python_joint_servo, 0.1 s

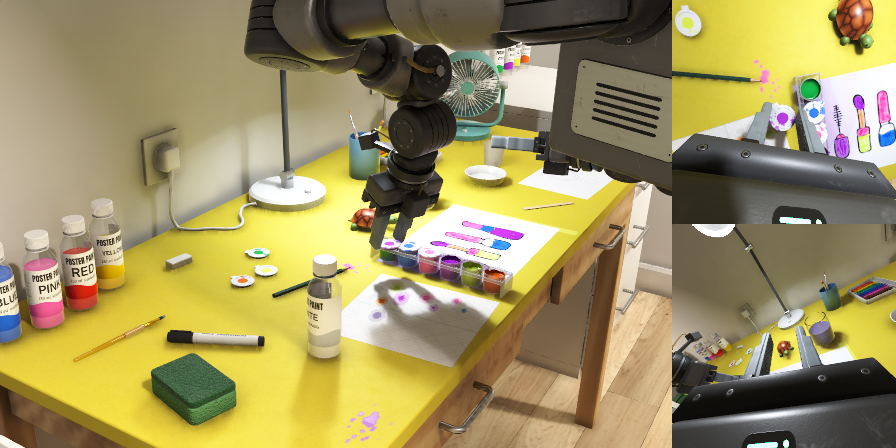R joints 35 49 -93 111 49 -16 -122, 537 -191 168, 89 46 -7, 42 -86 -29, 33. L joints 78 9 -110 95 -65 -34 -8, 518 64 63, 35 -2 -94, -4 -100 1, 35. Torso joints 770. Camera -398 806 591, 75 -53 -40, -57 -82 1
right.servo_j([0.609, 0.851, -1.625, 1.938, 0.854, -0.278, -2.121])
right.gripper.move(0.033)
left.servo_j([1.353, 0.153, -1.927, 1.650, -1.140, -0.595, -0.146])
left.gripper.move(0.035)
torso.move(0.770)

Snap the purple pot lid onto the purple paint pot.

right.servo_j([0.607, 0.850, -1.626, 1.934, 0.855, -0.275, -2.120])
left.servo_j([1.370, -0.024, -1.978, 1.671, -1.275, -0.577, 0.261])
left.gripper.move(0.025)
torso.move(0.772)
